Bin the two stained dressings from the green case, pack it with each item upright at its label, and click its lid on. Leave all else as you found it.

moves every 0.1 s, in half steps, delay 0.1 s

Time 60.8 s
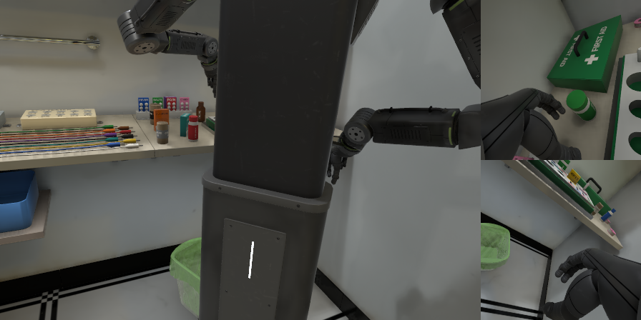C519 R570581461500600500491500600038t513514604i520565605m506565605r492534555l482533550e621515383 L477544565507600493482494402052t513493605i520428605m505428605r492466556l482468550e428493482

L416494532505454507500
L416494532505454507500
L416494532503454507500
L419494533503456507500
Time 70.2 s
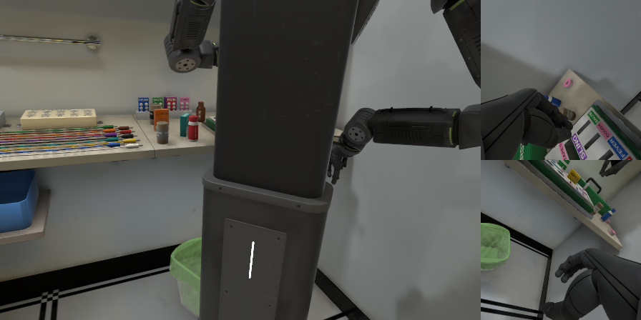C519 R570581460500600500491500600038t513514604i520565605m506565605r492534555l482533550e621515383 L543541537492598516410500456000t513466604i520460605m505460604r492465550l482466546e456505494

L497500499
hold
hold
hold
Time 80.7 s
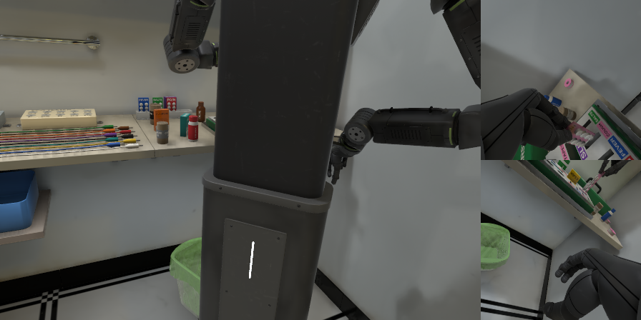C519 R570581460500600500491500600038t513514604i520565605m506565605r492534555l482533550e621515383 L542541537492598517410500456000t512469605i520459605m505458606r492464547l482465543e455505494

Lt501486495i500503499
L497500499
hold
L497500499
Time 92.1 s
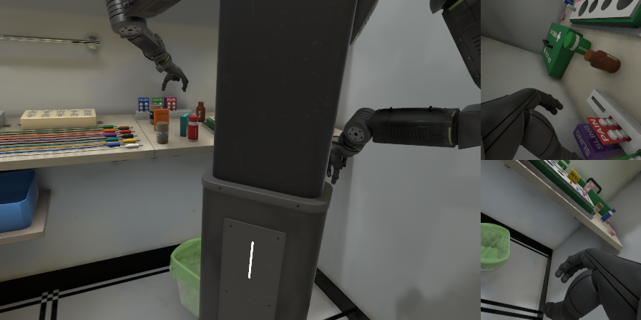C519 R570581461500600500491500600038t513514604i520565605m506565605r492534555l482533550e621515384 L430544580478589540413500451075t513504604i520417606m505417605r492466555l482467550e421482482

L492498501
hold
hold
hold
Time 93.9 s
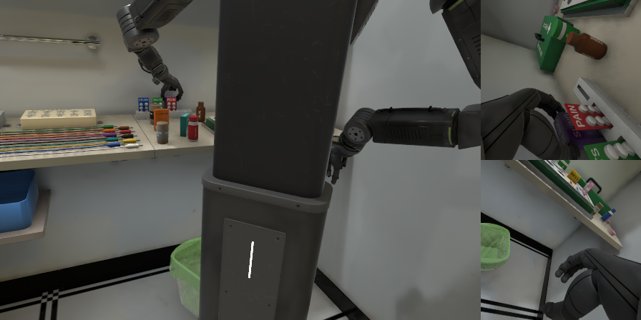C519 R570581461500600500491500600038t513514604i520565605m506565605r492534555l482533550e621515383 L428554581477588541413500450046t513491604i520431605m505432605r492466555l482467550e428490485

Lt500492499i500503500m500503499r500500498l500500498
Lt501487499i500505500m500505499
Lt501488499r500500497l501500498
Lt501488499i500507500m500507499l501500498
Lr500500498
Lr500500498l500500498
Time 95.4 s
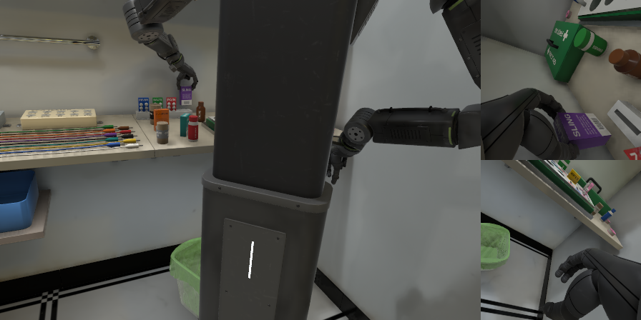C519 R570581461500600500491500600038t513514604i520565605m506565605r492534555l482533550e621515383 L445542590479589540413501451043t513488604i520433605m505433605r492466548l482466544e430485490

L619432510
L625438497499502496500
L627444485499502496500
L627452473r500499499
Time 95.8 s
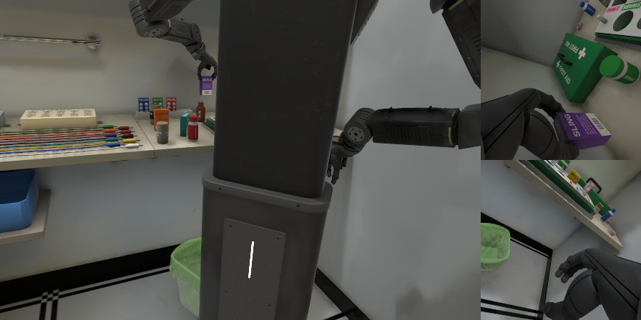C519 R570581461500600500491500600038t513514604i520565605m506565605r492534555l482533550e621515383 L466530592481590539412502453043t513488604i520433605m505433605r491465548l482465543e432482495

L626458460499504498500
L624466450
L623476442
L621486436498502501500
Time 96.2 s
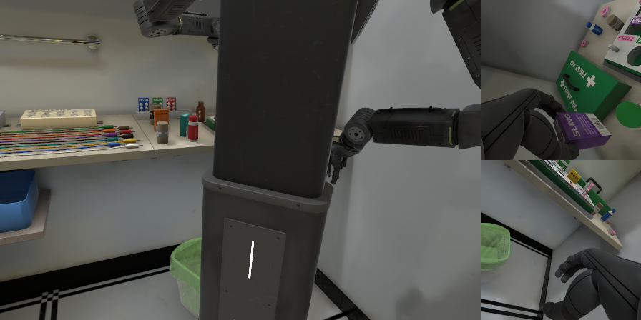C519 R570581461500600500491500600038t513514604i520565605m506565605r492534555l482533550e621515383 L489523585483590539411503454043t513488604i520433605m505433605r491464547l482465543e435482497

L619492431e529516515
L617504425501502502500
L613514420501502502500
L608528418501502502500
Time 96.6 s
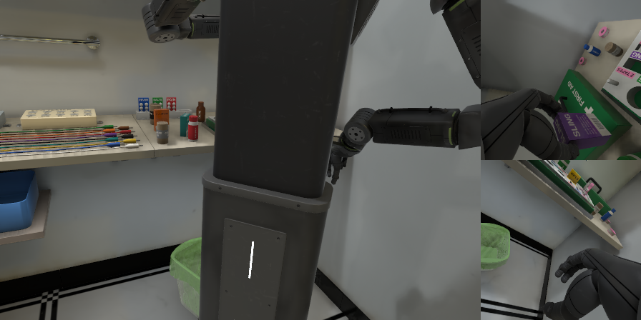C519 R570581461500600500491500600038t513514604i520565605m506565605r492534555l482533550e621515383 L510523574482590539411502455043t513488604i520433605m505433605r491464547l482465543e440486499

L604540419501502502500
L597556422503502503500
L588568428503502503500
L573574440
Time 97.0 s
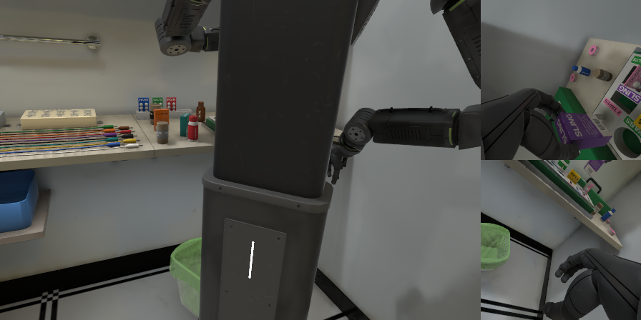C519 R570581460500600500491500600038t513514604i520565605m506565605r492534555l482533550e621515383 L528531560481589540410500456043t513488604i519433605m505433605r491464547l482465543e448494499

L555570453503502501500
L532546473503500501500
L514524486
hold
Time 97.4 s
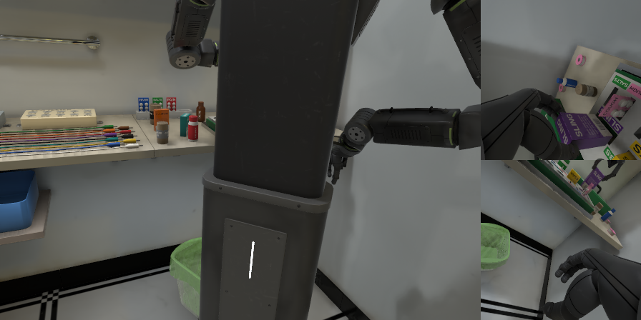C519 R570581460500600500491500600038t513514604i520565605m506565605r492534555l482533550e621515383 L538542553480589542410500456043t513488604i519433605m505433605r491464547l482465543e456502497

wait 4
L497498499
hold
L497498499
hold
hold
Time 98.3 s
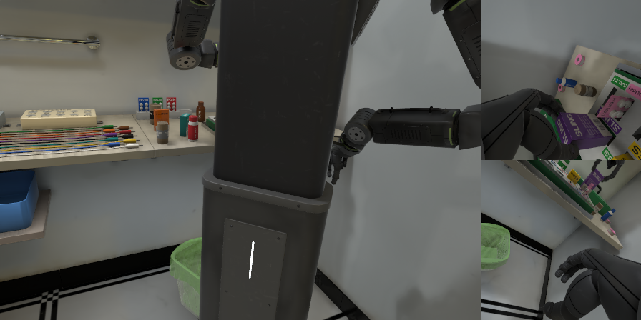C519 R570581460500600500491500600038t513514604i520565605m506565605r492534555l482533550e621515383 L538542553480589542410500456043t513488604i519433605m505433605r491464547l482465543e456503497

L499498496502502499500
L498500494506504500500
L498502494508506499500
L498504494510506498500
L496502495
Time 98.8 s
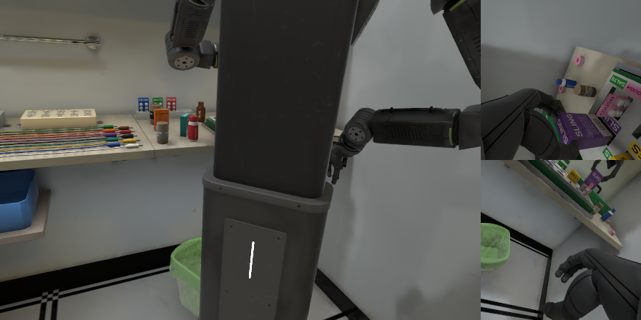C519 R570581460500600500491500600038t513514604i520565605m506565605r492534555l482533550e621515383 L537543552481587545409502458043t513488604i519433605m505433605r491464547l482465543e455503496

L499500496506504498500
L499502496502502499500
L499506498
L499510498
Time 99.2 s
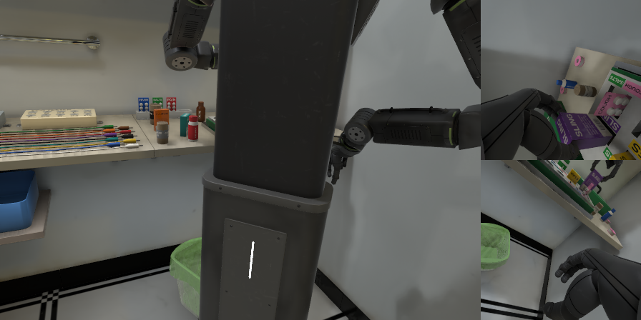C519 R570581460500600500491500600038t513514604i520565605m506565605r492534555l482533550e621515383 L537543552483586548408504460043t513488604i519433605m505433605r491464547l482465543e454503495

L499512498
L499512498
L497498499
Lt503489499
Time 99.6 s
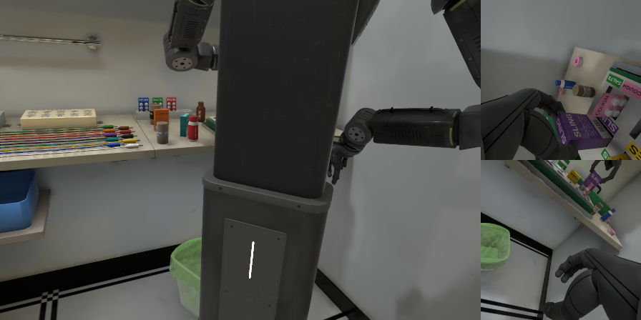C519 R570581460500600500491500600038t513514604i520565605m506565605r492534555l482533550e621515383 L538544552483586548408504460042t511487604i519433605m505432605r491464547l482465543e454504494

L496496501
hold
hold
hold
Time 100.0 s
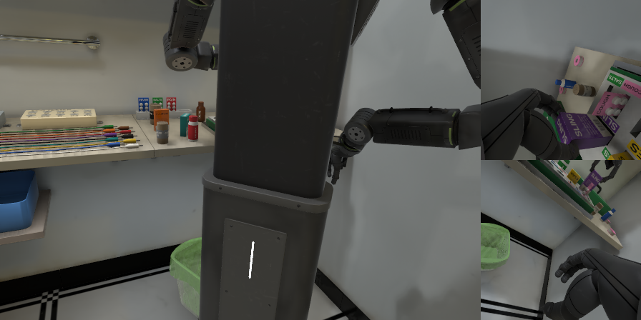C519 R570581461500600500491500600038t513514604i520565605m506565605r492534555l482533550e621515383 L537544552482586548408504460043t513488604i519433605m505433605r491464547l482465543e454504495

L499498498497500499500
L500494500493500498500
L501492502489498498500
L501492502
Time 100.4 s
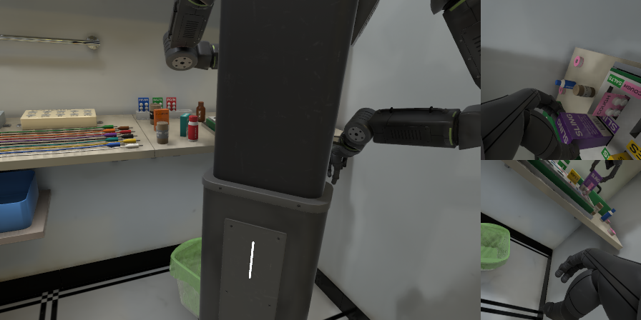C519 R570581460500600500491500600038t513514604i520565605m506565605r492534555l482533550e621515383 L537544552483587545408503460043t514488604i519433605m505433605r491464547l482465543e454503495

L500496500
L499502498
L499508498
L499510498
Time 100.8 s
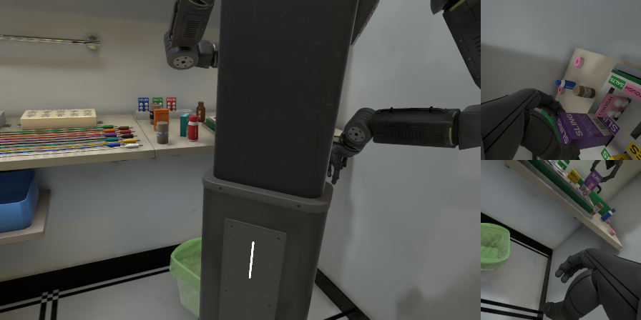C519 R570581460500600500491500600038t513514604i520565605m506565605r492534555l482533550e621515383 L537544552483589543409502459043t514488604i519433605m505433605r491464547l482465543e455503496

L499510498
L499510498t499488499
L499512498
L499512498
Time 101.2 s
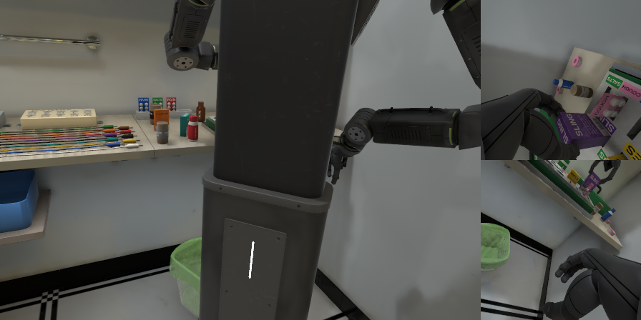C519 R570581460500600500491500600038t513514604i520565605m506565605r492534555l482533550e621515383 L537546553483589543409502459043t513488605i519433605m505433605r491464547l482465543e455503495

L499512498
L499512498
L499512498
L501510497
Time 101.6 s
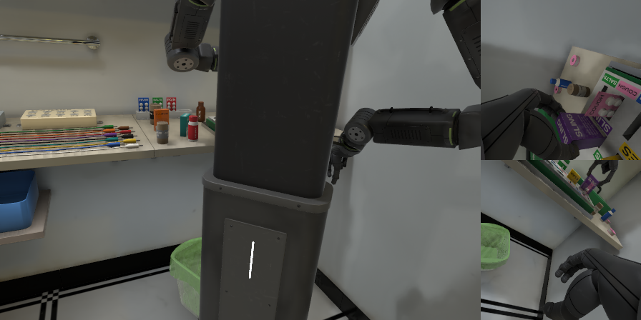C519 R570581460500600500491500600038t513514604i520565605m506565605r492534555l482533550e621515383 L537548553483589543409502459043t513488605i519433605m505433605r491464547l482465543e455504495

L499510498
L499510498
L499512498
L499512498
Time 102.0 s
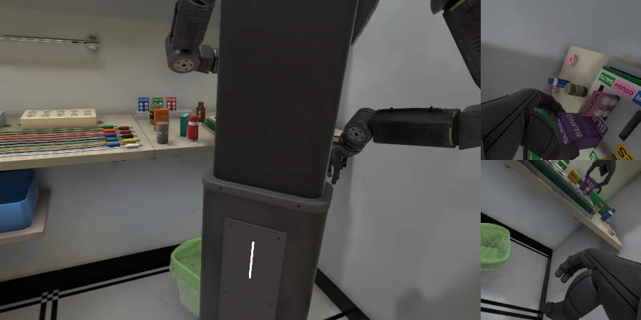C519 R570581460500600500491500600038t513514604i520565605m506565605r492534555l482533550e621515383 L537550553483589543409502459043t513488605i519433605m505433605r491464547l482465543e456505494

L499510498
L499510498
L501510497
hold
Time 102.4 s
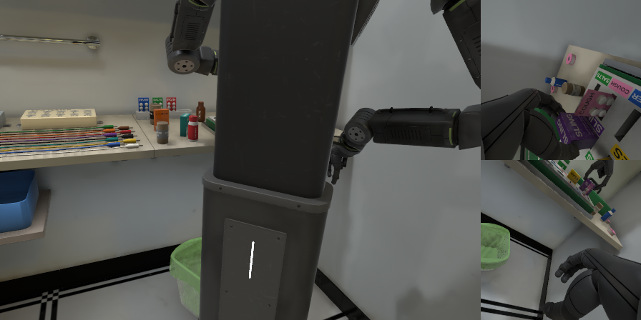C519 R570581460500600500491500600038t513514604i520565605m506565605r492534555l482533550e621515383 L537552553483589543409502459043t512488605i519433605m505433605r491464547l482465543e456506494

L499498498t502488499i500506500
hold
hold
hold
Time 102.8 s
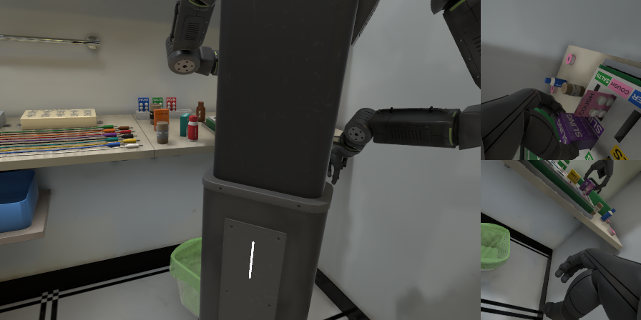C519 R570581460500600500491500600038t513514604i520565605m506565605r492534555l482533550e621515383 L537552553483589543409502459043t512488605i520433606m505433605r491464547l482465543e456506494

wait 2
Lt502489498i500505499m500505499
Lt501496500i500502500m500502500
Lt500501500i500499500m500499500
Li500499500m500499500
Lt500501500i500498500m500498500
Lt500502500i500498500m500498500
Lt500505500i500496500m500496500
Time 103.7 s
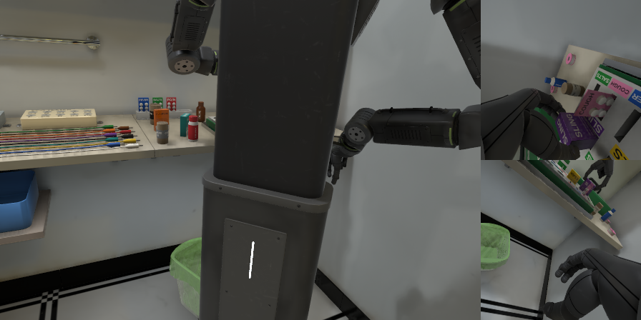C519 R570581460500600500491500600038t513514604i520565605m506565605r492534555l482533550e621515383 L537552553483589543409502459047t513490605i520431605m505431605r491464547l482465543e456506494

Lt500505500i500496500m500496500r500502502l501502502
Lr500502505l500501504
Lt500501500r500501504
Lr500500503l500500502
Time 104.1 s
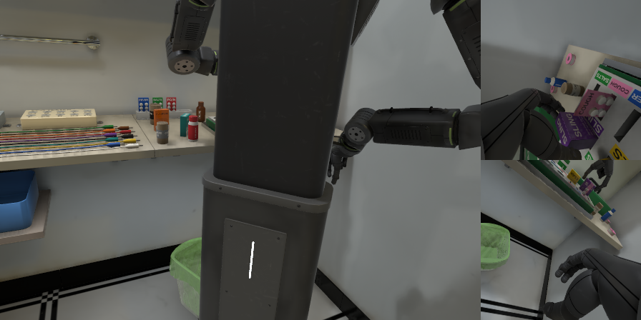C519 R570581460500600500491500600038t513514604i520565605m506565605r492534555l482533550e621515383 L537552553483589543409502459055t512495605i520427606m505427605r492466549l482467544e456506494

Lr500500502l500500503
hold
Lr500500502
L499496498l501500501
L499478498497500499500r500500502l501500501
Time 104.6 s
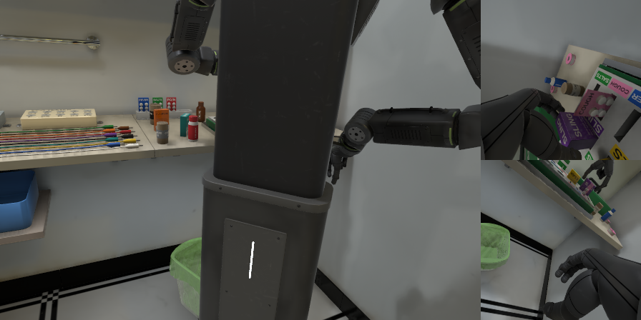C519 R570581460500600500491500600038t513514604i520565605m506565605r492534555l482533550e621515383 L537552553483589543409502459056t512495605i520426606m505426605r492466553l481467549e456506494

L502452499495498498500r500500502
L521440505486492492500
L546442513475484486500
L572458520469478482500
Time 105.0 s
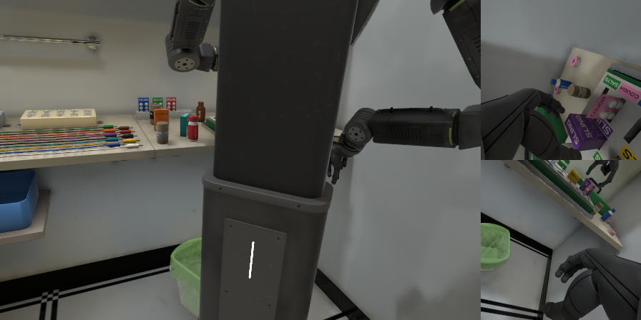C519 R570581460500600500491500600038t513514604i520565605m506565605r492534555l482533550e621515383 L538546553484590540409502458056t512495605i520426606m505426605r492466555l482467550e456504496

L588472522467476481500
L588492522467476481500
L576512518467478481500
L553534514469478482500
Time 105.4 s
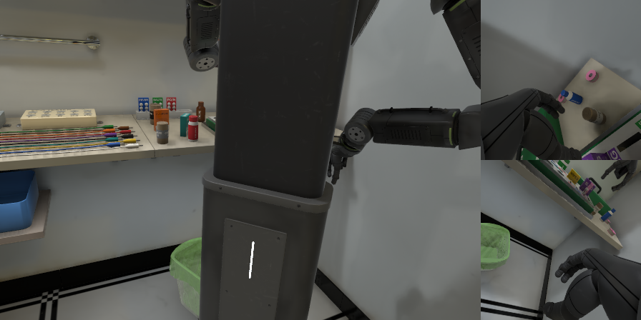C519 R570581461500600500491500600038t513514604i520565605m506565605r492534555l482533550e621515383 L553541556491598519417503445056t512495605i520426606m505426605r492466555l482467550e471503501

L531550509473480485500
L514542503480486488500
L504524500
hold
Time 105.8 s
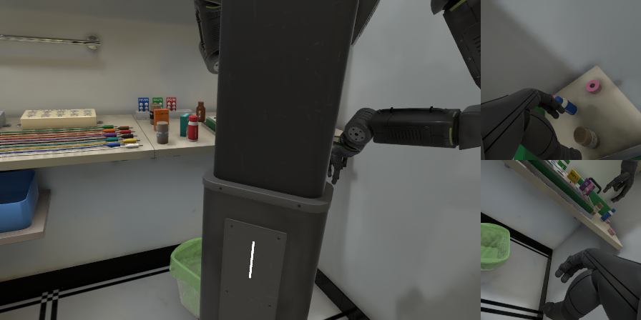C519 R570581460500600500491500600038t513514604i520565605m506565605r492534555l482533550e621515383 L560548558499600500424499435056t512495605i520426606m505426605r492466555l482467550e481504500

hold
hold
L499520498t500497500i500504500m500505500
L499540498t500491500i500509500m500510500
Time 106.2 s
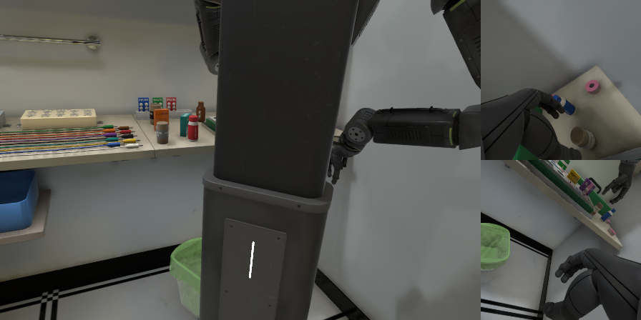C519 R570581460500600500491500600038t513514604i520565605m506565605r492534555l482533550e621515383 L561550558500600499425500434056t512495605i520426606m505427605r492466555l482467550e482504500

L499554498503500501500t500489500i500511500m500512500
L497552499t500490500i500511500m500512500
L497536499t500490500i500505500m500506500
Lt500496500i500506500m500505500
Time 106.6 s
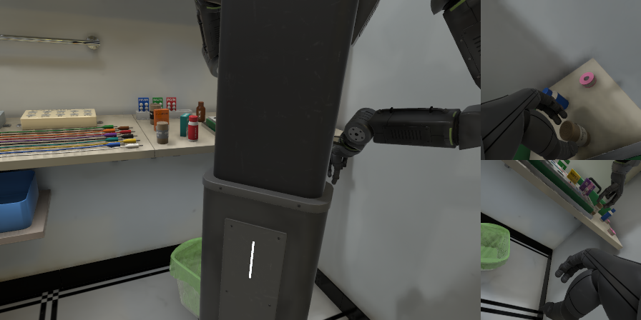C519 R570581460500600500491500600038t513514604i520565605m506565605r492534555l482533550e621515383 L561559558500600500424500434032t513484605i520439606m505440606r492466555l482467550e484506498

L499504498t500496500
Lt500497499m500503499
Lt501492498i500505499m500505498r500500498l500500499
Lt501488497i499507498m500507498l500500498
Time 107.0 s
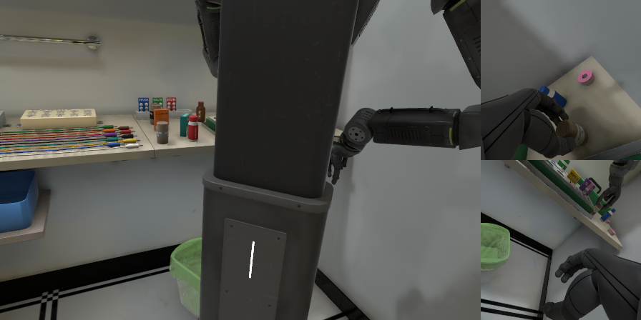C519 R570581460500600500491500600038t513514604i520565605m506565605r492534555l482533550e621515383 L561560558500600500424500434022t513478604i520443606m505444605r492466555l482467550e484507498

Li499505499r500500497
Lt500494498m500503499l501500498
Lt500498500m500502500r500500498l501500498
Lt500500501i500501500m500501500r500500498
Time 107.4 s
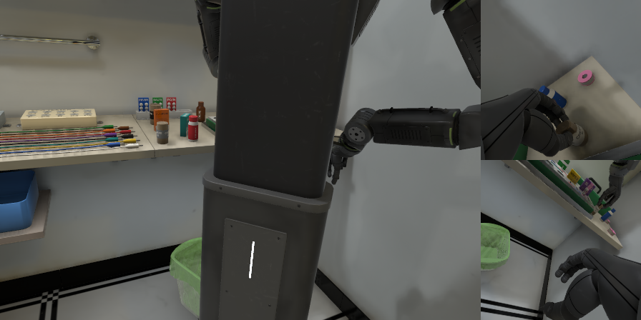C519 R570581460500600500491500600038t513514604i520565605m506565605r492534555l482533550e621515383 L561560558500600500425500434012t513472603i519447605m505448604r492466552l482467547e484507498

Lt500501501l500500498
Lm500501500r500499499l500500499
Lr500499500l500500501
Lr500499501
Lt500499500r500500502l500500502
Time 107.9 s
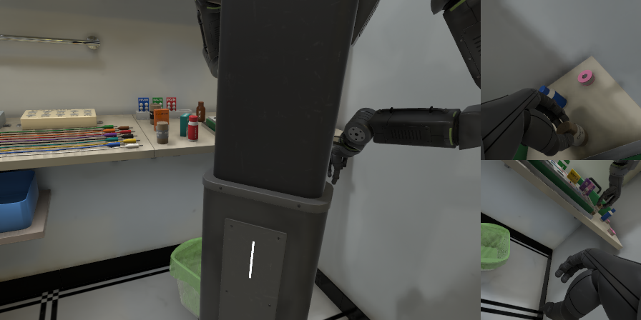C519 R570581460500600500491500600038t513514604i520565605m506565605r492534555l482533550e621515383 L561560558500600500425500434014t513474604i519447605m505449605r492466551l482467546e484507498

L499494498t500501500
L497472497502498495500r500500502
L494444496505496492500l500500501
L486416491508492486500t500499500i501500500r500500501
L474400482509490484500
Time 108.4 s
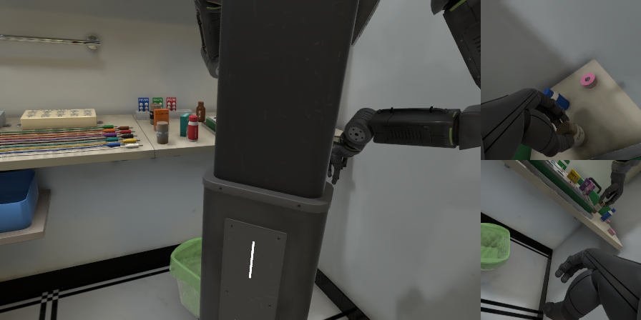C519 R570581461500600500491500600038t513514604i520565605m506565605r492534555l482533550e621515383 L561556558502600502425503434015t513476604i519447605m505449605r492466553l482467548e482507498

L453404467509488484500e418504488
L433418453508488486500l501500501e404504479
L415442440505488490500r500500501
L404464434500488494500
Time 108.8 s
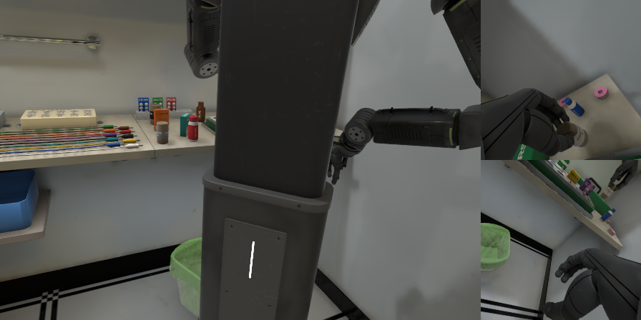C519 R570581460500600500491500600038t513514604i520565605m506565605r492534555l482533550e621515383 L554540553511599508431513429015t513475604i520447605m505449605r492466554l482467548e468508496

L399480432499490496500
L398486430497490499500
L398492430496490501500
L401502431495490504500
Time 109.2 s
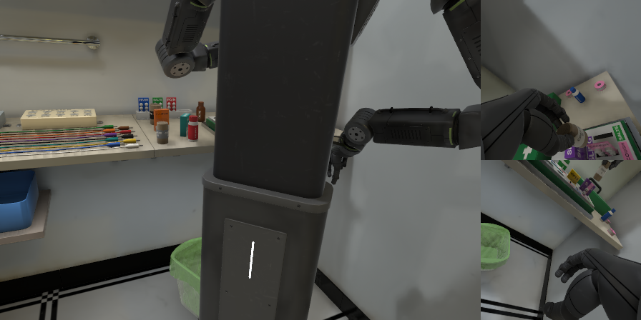C519 R570581460500600500491500600038t513514604i520565605m506565605r492534555l482533550e621515383 L537534542514599510436516425015t513475604i520447605m505449605r492466555l483467549e449508487

L407528437491488510500
L422554446487488516500
L447572462486488518500
L473574480488490520500
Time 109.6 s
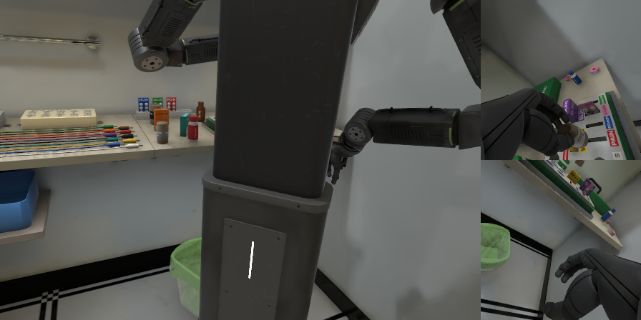C519 R570581460500600500491500600038t513514604i520565605m506565605r492534555l482533550e621515383 L520538531509599506441510420015t513475604i520447605m505449605r492466555l483467549e435504478

L490552491492494514500
hold
hold
hold
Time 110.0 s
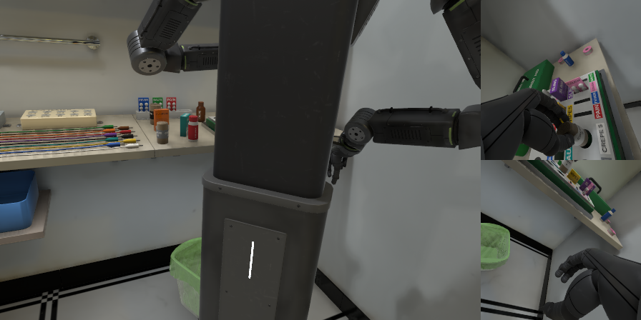C519 R570581461500600500491500600038t513514604i520565605m506565605r492534555l482533550e621515384 L517548528500600501445501417015t513475604i520447605m505449605r492466555l483467549e435506476

hold
L500500500496500500500
L501502504489500500500
L501504504489500498500
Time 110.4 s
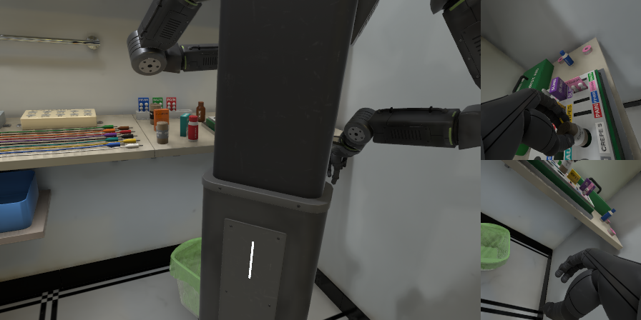C519 R570581460500600500491500600038t513514604i520565605m506565605r492534555l482533550e621515384 L517548528500600500445500417015t513475604i520447605m505449605r492466555l483467549e435506476

L501502502
L500502500
L499504498
L499510498
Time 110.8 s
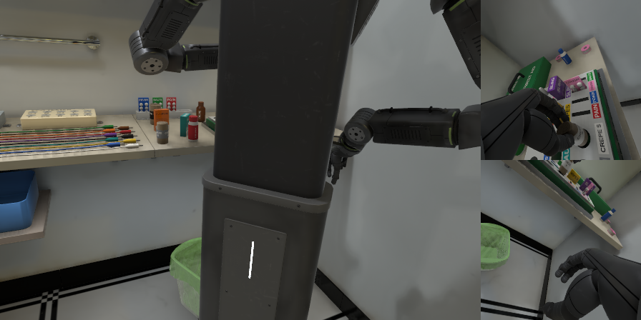C519 R570581461500600500491500600038t513514604i520565605m506565605r492534555l482533550e621515384 L517549529501600495445496417015t513475604i520447605m505449605r492466555l483467549e436506477

L499512498
L499512498
L501512497
L501512497
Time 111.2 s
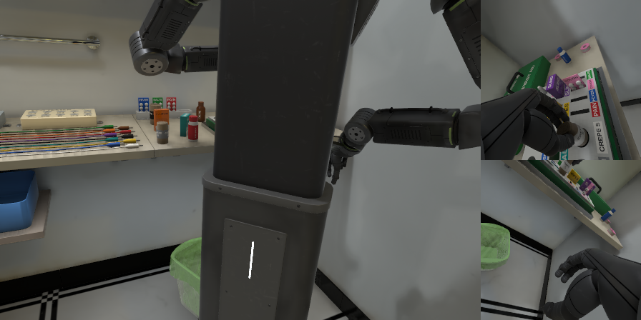C519 R570581461500600500491500600038t513514604i520565605m506565605r492534555l482533550e621515384 L517551529501600495445496417015t513475604i520447605m505449605r492466555l483467549e436506477

L500512496
L499512498
L499512498
L499512498
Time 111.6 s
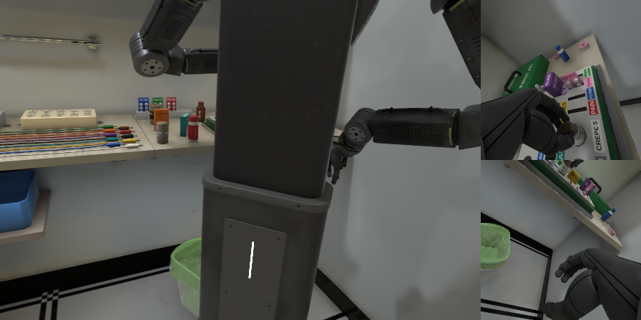C519 R570581460500600500491500600038t513514604i520565605m506565605r492534555l482533550e621515384 L517553529501600495445496417015t513475604i520447605m505449605r492466555l483467549e437507476

L499512498
L499512498
L499512498
L499512498
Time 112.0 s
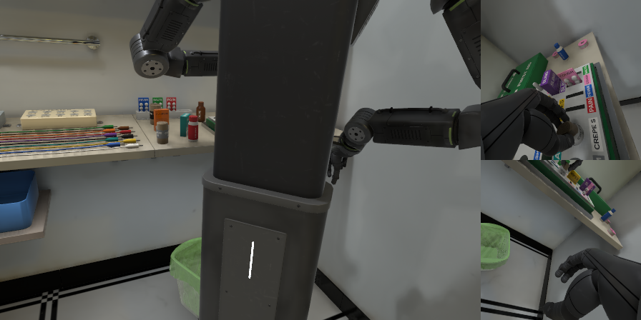C519 R570581461500600500491500600038t513514604i520565605m506565605r492534555l482533550e621515384 L517556529501600495445496417015t513475604i520447605m505449605r492466555l483467549e437508476

L499512498
L499512498
L501512497
L501508497
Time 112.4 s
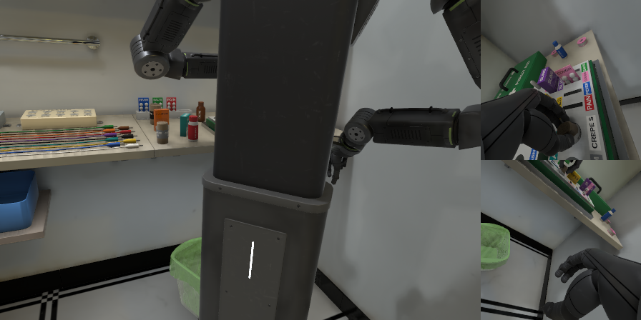C519 R570581461500600500491500600038t513514604i520565605m506565605r492534555l482533550e621515384 L517558529501600495445496417015t513475604i520447605m505449605r492466555l483467549e437509475

hold
hold
L499500498
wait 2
Lt500501500i500499501m500499501
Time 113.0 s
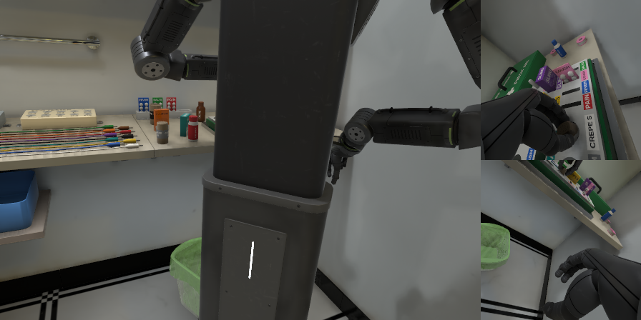C519 R570581461500600500491500600038t513514604i520565605m506565605r492534555l482533550e621515384 L517559529501600495445496417015t513475604i520447605m505449605r492466555l483467549e438509475

Lt500504500i500495501m500494501
Lt500508500i500491500m500490500r500501501l500500501
Lt500509500i500491500m500489500
Lt500506500
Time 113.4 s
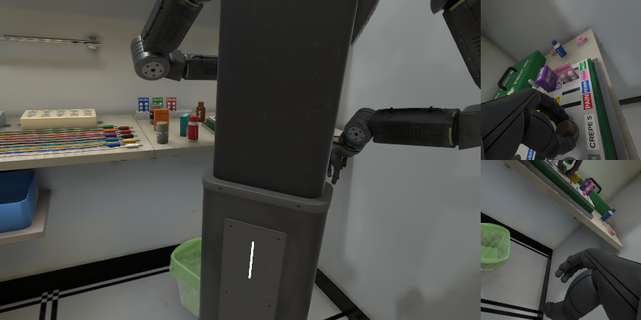C519 R570581461500600500491500600038t513514604i520565605m506565605r492534555l482533550e621515384 L517559529501600495445496417027t513480605i520441606m505442605r492466555l482467550e438509475

hold
hold
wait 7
L499484498
L497458499500496500500
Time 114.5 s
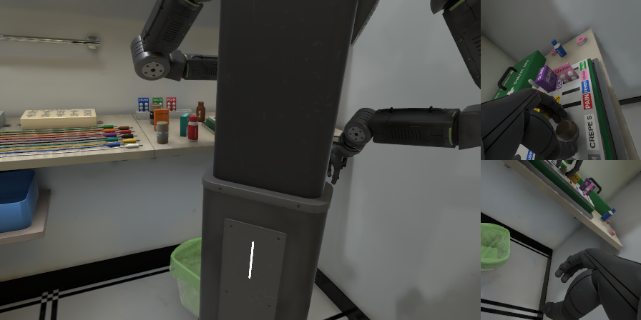C519 R570581461500600500491500600038t513514604i520565605m506565605r492534555l482533550e621515384 L517559529501600495445496417036t512485605i520437606m505436605r492467556l482467550e438509475

L481442507501488502500e482476515
L451442523501476502500e469468510
L421456539501468502500
L401472549501462502500
